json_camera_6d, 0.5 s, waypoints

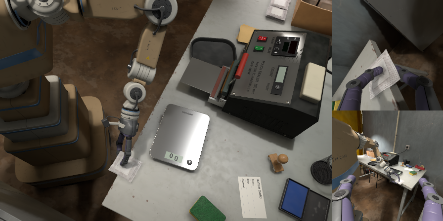R -616 26 518, 95 -20 23, 29 83 -48, 126, tips 0 -74 146, 0 74 147. L -153 167 803, -21 97 15, -46 -23 85, 19, tips 0 18 146, 0 -17 147. Camera 798, 4 -46 -89
{"right": {"position": [-0.616, 0.026, 0.518], "rotation": [0.093, -0.526, -0.845, 0.293, 0.826, -0.482], "gripper": 0.126, "thumb": [0.000, -0.074, 0.146], "index": [0.000, 0.074, 0.147]}, "left": {"position": [-0.153, 0.167, 0.803], "rotation": [-0.860, -0.111, -0.498, -0.464, -0.234, 0.854], "gripper": 0.019, "thumb": [0.000, 0.018, 0.146], "index": [0.000, -0.017, 0.147]}}

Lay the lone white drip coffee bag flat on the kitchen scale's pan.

{"right": {"position": [-0.616, 0.027, 0.518], "rotation": [0.092, -0.527, -0.845, 0.293, 0.825, -0.483], "gripper": 0.126, "thumb": [0.000, -0.074, 0.146], "index": [0.000, 0.074, 0.147]}, "left": {"position": [-0.153, 0.172, 0.794], "rotation": [-0.860, -0.113, -0.497, -0.463, -0.232, 0.855], "gripper": 0.000, "thumb": [0.000, 0.010, 0.143], "index": [0.000, -0.006, 0.143]}}
